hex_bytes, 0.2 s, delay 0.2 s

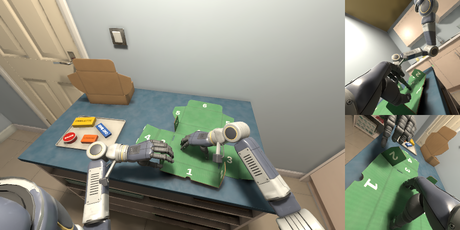R 98 591 356, -3 100 3, -89 -4 44, 96, tips 15 -13 122, 21 106 124, 5 106 126, -13 107 121, -28 104 103. L -28 509 264, 78 63 0, -63 78 0, 50, tips 15 -14 125, 21 -79 126, 4 -79 125, -12 -80 122, -27 -82 109. Base. Head 12 45. Camera 1466, 0 70 71, 100 0 0

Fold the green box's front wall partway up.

8008008008008008000018008008008008008007F08047F78008008008008008007007A982C84C8638457AB800800800800800800800800800800800800800800800800800800800800
